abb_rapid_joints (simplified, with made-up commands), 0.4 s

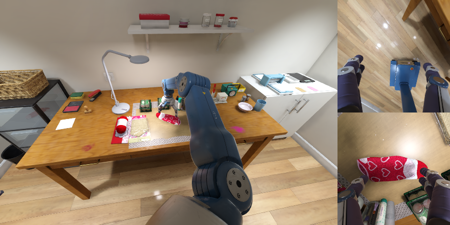R joints 118 49 51 -23 -58 -48, 533 -635 64, 1 -1 -100, 97 25 1, 113, tips 0 -66 146, 12 65 147, -12 65 147. L joints 130 0 65 0 -64 90, 659 225 197, 0 0 -100, 0 -100 0, 126, tips 0 75 145, 12 -74 147, -12 -74 147. Torso joints 658. Camera 127 -69 678, 43 -61 -66, -81 -59 2
T_ROB_R: MoveAbsJ [117.8,48.5,51.4,-23.2,-58.2,-47.6], v10, fine, tool0;
T_ROB_R: g_MoveTo 113.4;
T_ROB_R: Set_thumb [0.0,-65.8,145.8];
T_ROB_R: Set_index [11.5,64.7,146.6];
T_ROB_R: Set_middle [-11.5,64.6,146.6];
T_ROB_L: MoveAbsJ [129.7,0.0,65.1,0.0,-63.6,90.1], v10, fine, tool0;
T_ROB_L: g_MoveTo 126.1;
T_ROB_L: Set_thumb [0.0,75.2,145.4];
T_ROB_L: Set_index [11.5,-74.1,146.5];
T_ROB_L: Set_middle [-11.5,-74.1,146.5];
Set_torso [658.1];

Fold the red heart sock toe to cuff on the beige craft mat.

T_ROB_R: MoveAbsJ [116.4,47.4,50.3,-21.6,-57.5,-47.5], v30, fine, tool0;
T_ROB_R: g_MoveTo 94.1;
T_ROB_R: Set_thumb [0.0,-60.8,146.1];
T_ROB_R: Set_index [11.5,58.3,146.9];
T_ROB_R: Set_middle [-11.5,58.3,146.9];
T_ROB_L: MoveAbsJ [129.7,0.0,65.1,0.0,-63.7,90.1], v10, fine, tool0;
